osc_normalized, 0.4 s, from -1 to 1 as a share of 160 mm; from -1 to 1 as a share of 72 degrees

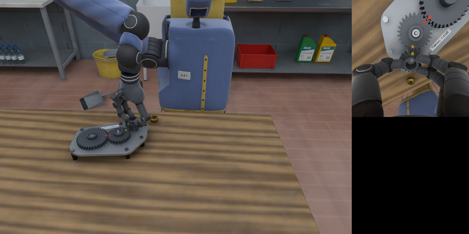R 586 -222 939, 0 -5 -100, -59 -81 4, 25, tips 0 -25 158, 15 22 160, -15 23 160. Base. Camera 1334 2 1546, -79 -7 -61, -8 100 0

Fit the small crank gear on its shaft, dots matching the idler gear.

[0.000, -0.001, -0.062, 0.000, 0.000, 0.000, 0.87, 0.000, 0.000, 0.000, 0.000, 0.000, 0.000, 0.000, 0.000, 0.000, 0.000, 0.000, 0.000]
